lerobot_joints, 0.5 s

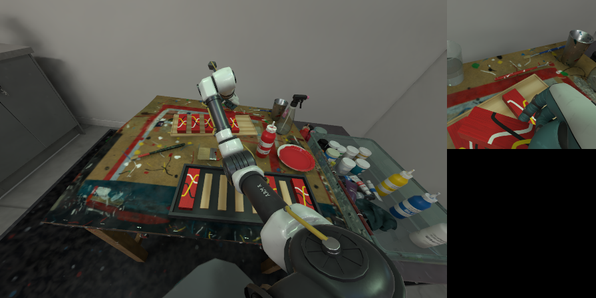R joints 63 23 71 -11 -95 79, 642 -504 143, 44 8 -89, 2 -100 -8, 25, tips 15 19 124, 15 73 125, 6 45 63, -10 42 56, -22 42 51. Torso joints 211. Base. Head -39 37. Camera 128 -57 510, 52 -50 -69, -62 -78 10
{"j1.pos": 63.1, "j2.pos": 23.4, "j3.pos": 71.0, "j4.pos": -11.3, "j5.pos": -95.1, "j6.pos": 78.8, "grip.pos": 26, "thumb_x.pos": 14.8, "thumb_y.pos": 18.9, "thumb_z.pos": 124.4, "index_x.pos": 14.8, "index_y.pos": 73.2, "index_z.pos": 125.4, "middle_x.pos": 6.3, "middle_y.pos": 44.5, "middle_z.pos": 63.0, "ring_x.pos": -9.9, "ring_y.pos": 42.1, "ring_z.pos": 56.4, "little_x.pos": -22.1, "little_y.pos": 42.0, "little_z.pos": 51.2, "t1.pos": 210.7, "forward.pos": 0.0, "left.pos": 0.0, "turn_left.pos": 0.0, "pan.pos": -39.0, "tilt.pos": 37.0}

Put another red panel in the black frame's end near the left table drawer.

{"j1.pos": 59.0, "j2.pos": 35.3, "j3.pos": 87.8, "j4.pos": 26.9, "j5.pos": -106.2, "j6.pos": 47.1, "grip.pos": 10, "thumb_x.pos": 16.0, "thumb_y.pos": 37.3, "thumb_z.pos": 121.0, "index_x.pos": 17.1, "index_y.pos": 54.4, "index_z.pos": 121.3, "middle_x.pos": 6.3, "middle_y.pos": 44.6, "middle_z.pos": 63.0, "ring_x.pos": -10.0, "ring_y.pos": 42.1, "ring_z.pos": 56.4, "little_x.pos": -21.8, "little_y.pos": 42.0, "little_z.pos": 51.1, "t1.pos": 210.7, "forward.pos": 0.0, "left.pos": -0.1, "turn_left.pos": 0.0, "pan.pos": -38.9, "tilt.pos": 37.0}
